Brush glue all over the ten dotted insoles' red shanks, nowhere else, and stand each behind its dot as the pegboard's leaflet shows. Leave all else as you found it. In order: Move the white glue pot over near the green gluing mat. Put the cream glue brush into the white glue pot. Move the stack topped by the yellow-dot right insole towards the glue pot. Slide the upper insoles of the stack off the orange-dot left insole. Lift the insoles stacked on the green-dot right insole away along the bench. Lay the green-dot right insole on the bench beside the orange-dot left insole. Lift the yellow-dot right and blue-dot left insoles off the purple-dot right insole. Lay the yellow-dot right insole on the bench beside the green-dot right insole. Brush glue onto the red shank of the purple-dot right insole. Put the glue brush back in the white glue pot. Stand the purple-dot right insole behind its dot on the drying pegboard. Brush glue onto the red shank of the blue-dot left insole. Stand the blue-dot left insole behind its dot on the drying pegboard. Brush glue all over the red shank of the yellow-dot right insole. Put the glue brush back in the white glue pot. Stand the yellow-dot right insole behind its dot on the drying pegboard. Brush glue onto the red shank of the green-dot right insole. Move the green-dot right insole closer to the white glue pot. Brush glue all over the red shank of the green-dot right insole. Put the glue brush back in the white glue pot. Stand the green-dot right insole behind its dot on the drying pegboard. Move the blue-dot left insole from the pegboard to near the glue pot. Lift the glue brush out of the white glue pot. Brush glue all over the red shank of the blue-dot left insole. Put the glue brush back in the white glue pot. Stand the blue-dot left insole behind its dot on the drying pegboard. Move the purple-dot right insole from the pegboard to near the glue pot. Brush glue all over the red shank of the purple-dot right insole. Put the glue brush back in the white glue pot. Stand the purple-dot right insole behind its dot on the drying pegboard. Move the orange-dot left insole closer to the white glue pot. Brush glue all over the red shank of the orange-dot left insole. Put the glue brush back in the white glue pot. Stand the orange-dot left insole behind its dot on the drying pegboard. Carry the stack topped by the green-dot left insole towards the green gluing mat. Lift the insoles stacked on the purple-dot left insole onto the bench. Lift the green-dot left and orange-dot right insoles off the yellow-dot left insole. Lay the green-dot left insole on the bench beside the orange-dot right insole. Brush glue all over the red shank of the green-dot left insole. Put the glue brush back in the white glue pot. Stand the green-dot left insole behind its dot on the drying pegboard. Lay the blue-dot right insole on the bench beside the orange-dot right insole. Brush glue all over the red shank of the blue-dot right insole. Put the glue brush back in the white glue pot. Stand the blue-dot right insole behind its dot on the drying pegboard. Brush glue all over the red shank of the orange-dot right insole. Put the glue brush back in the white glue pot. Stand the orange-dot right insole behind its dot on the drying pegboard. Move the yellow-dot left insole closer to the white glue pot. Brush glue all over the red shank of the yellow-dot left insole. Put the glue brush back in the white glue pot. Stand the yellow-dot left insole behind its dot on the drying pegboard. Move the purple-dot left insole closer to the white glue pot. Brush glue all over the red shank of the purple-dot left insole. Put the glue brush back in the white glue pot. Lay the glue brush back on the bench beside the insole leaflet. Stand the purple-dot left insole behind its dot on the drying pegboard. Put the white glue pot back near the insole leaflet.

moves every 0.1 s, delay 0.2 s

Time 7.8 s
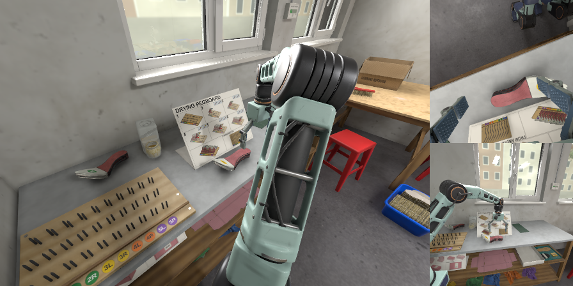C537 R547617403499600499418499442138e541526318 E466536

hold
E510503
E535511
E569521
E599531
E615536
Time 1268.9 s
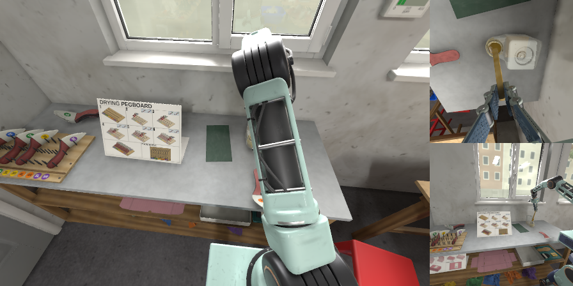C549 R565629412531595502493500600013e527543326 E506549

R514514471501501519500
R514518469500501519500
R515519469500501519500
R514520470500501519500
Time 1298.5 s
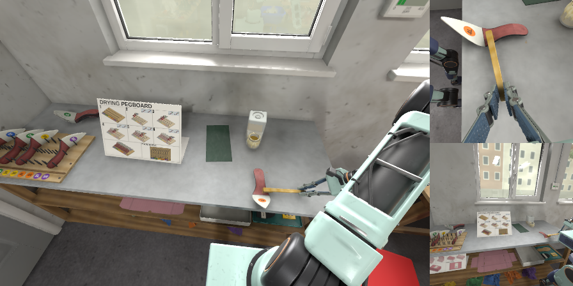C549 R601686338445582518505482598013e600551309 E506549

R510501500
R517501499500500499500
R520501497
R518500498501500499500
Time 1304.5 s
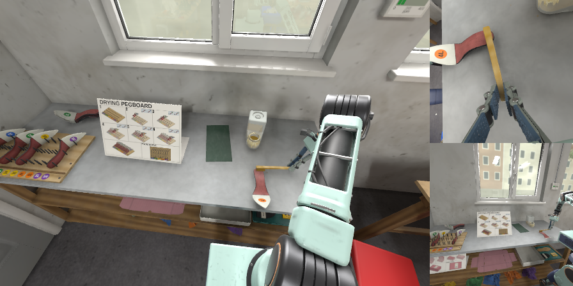C549 R599685371453586481504524597013e582574333 E506549

R497489470502501500500
R498493464502500501500
R499498475500499500500
R500503496
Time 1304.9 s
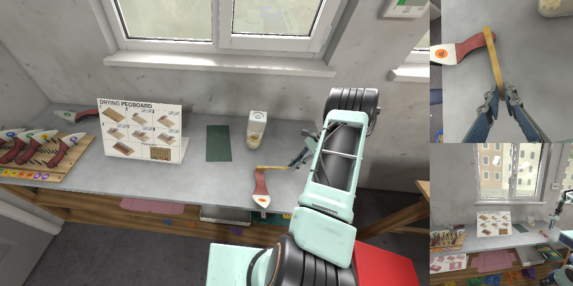C549 R598683369454587485505520598013e582565330 E506549

R500505512497499500500
R501505518497500500500
R502504519498500499500
R501504519498500499500
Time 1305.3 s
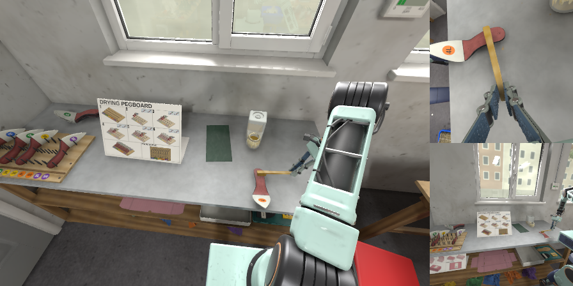C549 R598683363454587484504520598013e582564330 E506549

R501505519
R502505518502500499500
R501498504
R499490485503501500500
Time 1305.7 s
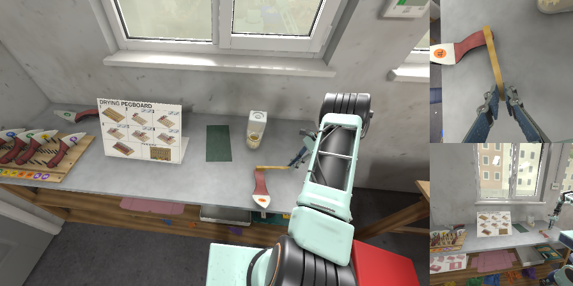C549 R598685371455587481504524597013e581572333 E506549

R497489470503501500500e494466492
R497493463502500500500
R498498476500499500500
R500502496498499500500
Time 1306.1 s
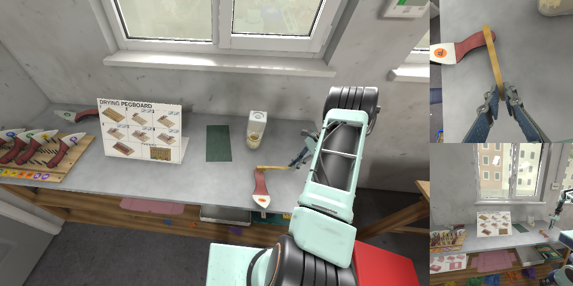C549 R598683367455588485505519598013e580565331 E506549

R501505512497499500500
R501506518497500499500
R501505519498500499500
R501504519498500499500
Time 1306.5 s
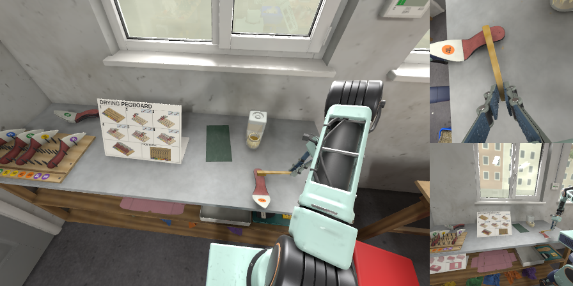C549 R598684363455588484504520598013e580563330 E506549

R502504520500500499500
R502504519502500499500
R498497502503500500500
R493489481503500500500
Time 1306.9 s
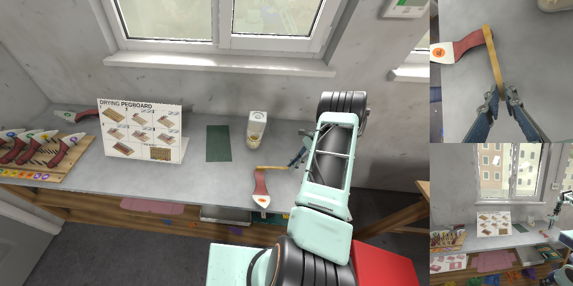C549 R599686371457588481504523597013e580571333 E506549

R493489479
R496495491
R499500499
hold
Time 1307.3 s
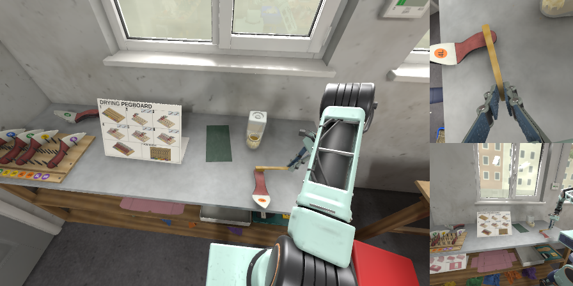C549 R597683368457589485505519598013e578564332 E506549

hold
R497498490501500499500
R493497479501500498500
R493498484
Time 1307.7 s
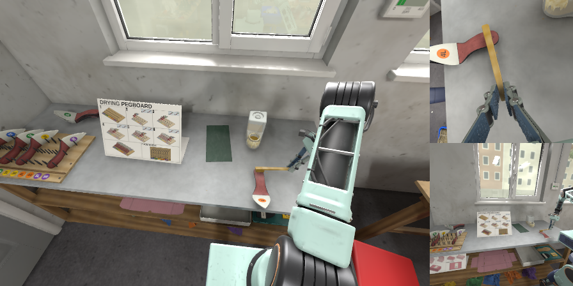C549 R597683367457589484504520598013e578564332 E506549

R497501497499500499500
R501504510497499500500
R502505517497499500500
R503505519498500499500
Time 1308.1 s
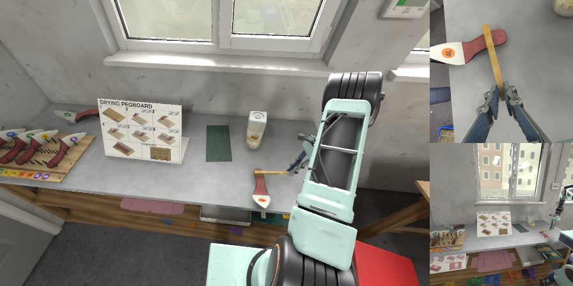C549 R595682361459590485505518598013e576558330 E506549

R503504519498500499500
R504504519500500499500
R504504518
R501499504503501500500
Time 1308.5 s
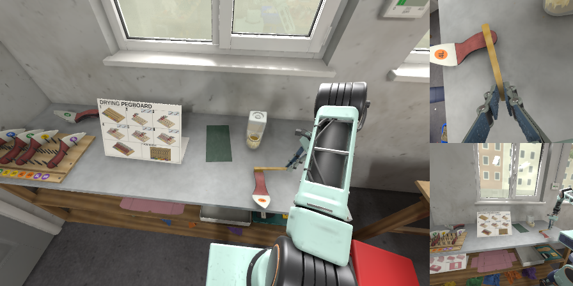C549 R595684369460590480504523597013e576566333 E506549

R497491485
R495488470503500499500
R494492463
R496499476
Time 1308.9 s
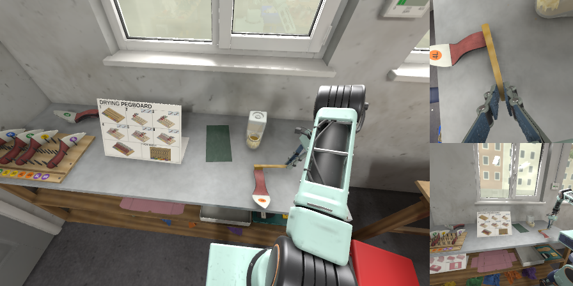C549 R596683370460590483505521598013e576565333 E506549

R499503497
R501505512497499500500
R502505518497500499500
R503504519498500499500
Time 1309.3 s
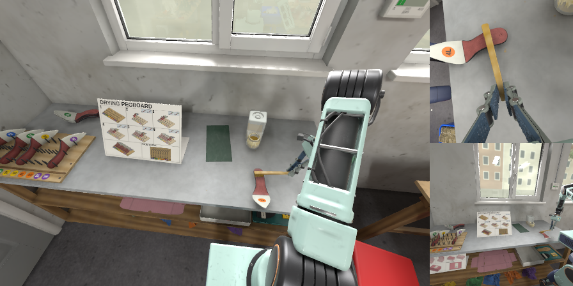C549 R594682361461591484504519598013e575557330 E506549

R504504519498500499500
R504505520
R504505519502500499500
R501498504503500500500
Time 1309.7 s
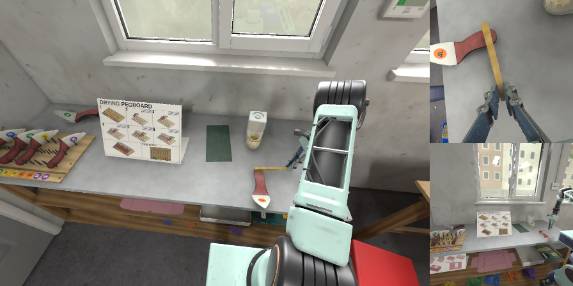C549 R595684369462590480504523597013e575565333 E506549

R497490485503501500500
R494489470503500500500
R494493463502500500500e493469489
R497498475500500500500
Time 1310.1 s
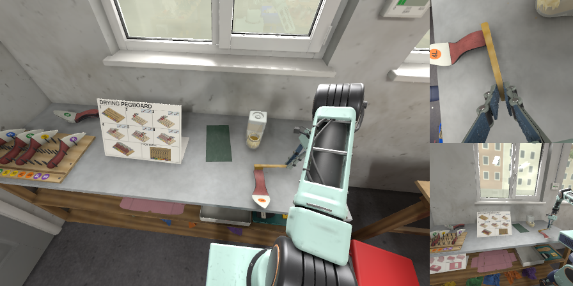C549 R596683371463591483505520598013e575564333 E506549

R499502497498499500500
R501505512497499500500
R502506518497500499500
R503504519498500499500
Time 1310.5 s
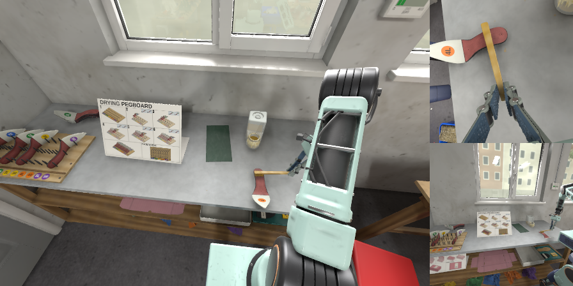C549 R594682361463592484504519598013e573556330 E506549

R503504519498500499500
R504505520500500499500
R504505519
R502496498503500500500
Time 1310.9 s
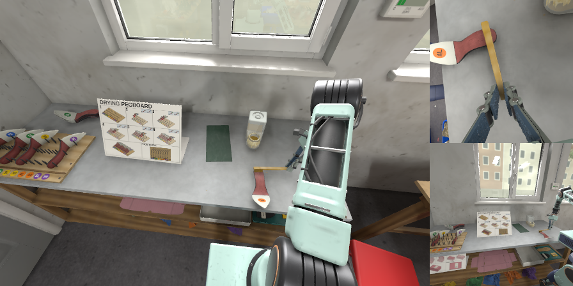C549 R595684369464591480504523597013e573565334 E506549

R499486471504500500500
R498484458512500499500
R498490456520500499500
R499497458523500500500
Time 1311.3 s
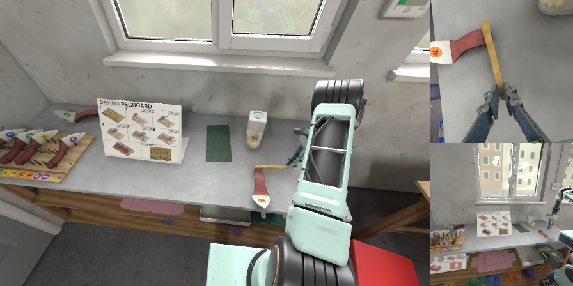C549 R596682368465592483504519598013e573561332 E506549

R499503459523500500500
R499507461522500499500
R499506470517499499500
R500502485
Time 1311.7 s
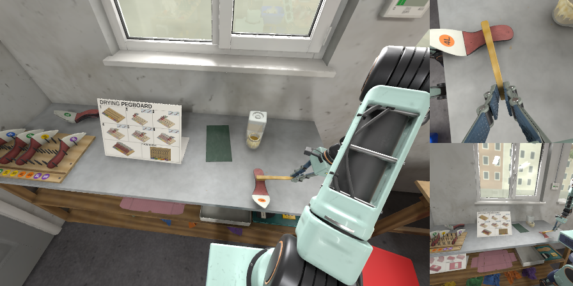C549 R596680352466593511505490599013e584539313 E506549

R500500497501499500500
hold
R500500500500500500500
hold
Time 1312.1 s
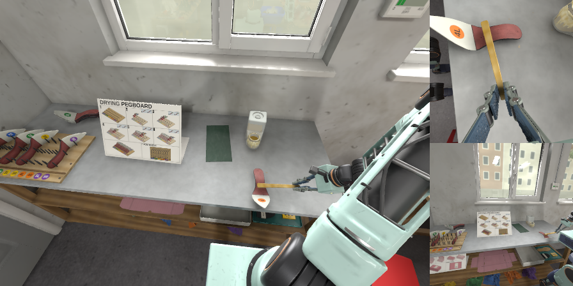C549 R596682342467590529504471596013e594537302 E506549

hold
R500492501
R499482503
R494474514498500497500
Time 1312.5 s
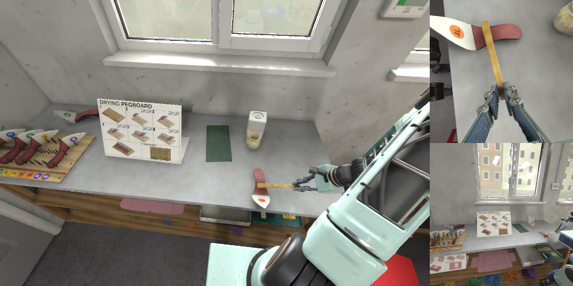C549 R596682342467590529504471596013e594537302 E506549

R489471527496499495500
R486470535494499494500
R485470537494500493500
R485470538495500493500
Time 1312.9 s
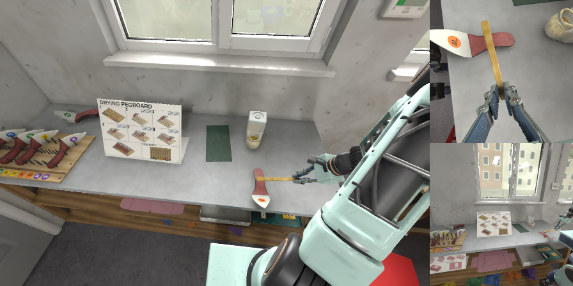C549 R593672348470592526503473596013e583529303 E506549

R485470538495499493500
R486471538495499493500
R486471538495500493500
R486470537495500493500
